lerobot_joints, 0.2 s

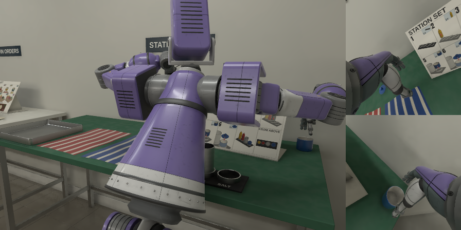R joints 104 54 -64 64 82 -60 -10, 660 -382 103, 0 1 -100, 97 26 0, 94, tips 15 -8 124, 24 101 125, 7 101 125, -10 40 66. L joints 135 68 -80 133 76 -88 65, 448 209 237, 0 0 -100, -100 0 0, 70, tips 15 -4 125, 24 -88 126, 6 -89 126, -10 -40 66. Torso joints 375. Base. Camera -668 -333 402, 87 45 -19, 46 -89 0
{"right_j1.pos": 103.8, "right_j2.pos": 54.1, "right_j3.pos": -63.7, "right_j4.pos": 63.6, "right_j5.pos": 82.1, "right_j6.pos": -60.5, "right_j7.pos": -9.9, "right_grip.pos": 98, "right_thumb_x.pos": 14.8, "right_thumb_y.pos": -8.0, "right_thumb_z.pos": 124.2, "right_index_x.pos": 24.0, "right_index_y.pos": 100.9, "right_index_z.pos": 125.1, "right_middle_x.pos": 6.7, "right_middle_y.pos": 100.8, "right_middle_z.pos": 125.3, "right_ring_x.pos": -10.0, "right_ring_y.pos": 40.0, "right_ring_z.pos": 66.2, "left_j1.pos": 135.2, "left_j2.pos": 68.1, "left_j3.pos": -80.4, "left_j4.pos": 133.3, "left_j5.pos": 76.2, "left_j6.pos": -87.5, "left_j7.pos": 64.7, "left_grip.pos": 72, "left_thumb_x.pos": 14.6, "left_thumb_y.pos": -4.2, "left_thumb_z.pos": 124.6, "left_index_x.pos": 23.7, "left_index_y.pos": -88.4, "left_index_z.pos": 125.8, "left_middle_x.pos": 6.1, "left_middle_y.pos": -89.0, "left_middle_z.pos": 125.6, "left_ring_x.pos": -9.9, "left_ring_y.pos": -40.3, "left_ring_z.pos": 66.0, "t1.pos": 374.8, "forward.pos": 0.0, "left.pos": 0.0, "turn_left.pos": 0.0}

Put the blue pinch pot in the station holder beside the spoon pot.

{"right_j1.pos": 103.9, "right_j2.pos": 53.4, "right_j3.pos": -63.7, "right_j4.pos": 62.6, "right_j5.pos": 81.8, "right_j6.pos": -60.1, "right_j7.pos": -10.3, "right_grip.pos": 98, "right_thumb_x.pos": 14.8, "right_thumb_y.pos": -8.2, "right_thumb_z.pos": 124.6, "right_index_x.pos": 24.0, "right_index_y.pos": 100.8, "right_index_z.pos": 125.2, "right_middle_x.pos": 6.7, "right_middle_y.pos": 100.2, "right_middle_z.pos": 125.2, "right_ring_x.pos": -10.0, "right_ring_y.pos": 40.0, "right_ring_z.pos": 66.2, "left_j1.pos": 135.2, "left_j2.pos": 68.1, "left_j3.pos": -80.4, "left_j4.pos": 133.3, "left_j5.pos": 76.2, "left_j6.pos": -87.5, "left_j7.pos": 64.6, "left_grip.pos": 73, "left_thumb_x.pos": 14.6, "left_thumb_y.pos": -3.6, "left_thumb_z.pos": 124.6, "left_index_x.pos": 23.7, "left_index_y.pos": -88.6, "left_index_z.pos": 125.8, "left_middle_x.pos": 6.1, "left_middle_y.pos": -89.2, "left_middle_z.pos": 125.6, "left_ring_x.pos": -9.9, "left_ring_y.pos": -40.2, "left_ring_z.pos": 66.4, "t1.pos": 374.8, "forward.pos": 0.0, "left.pos": 0.0, "turn_left.pos": 0.0}
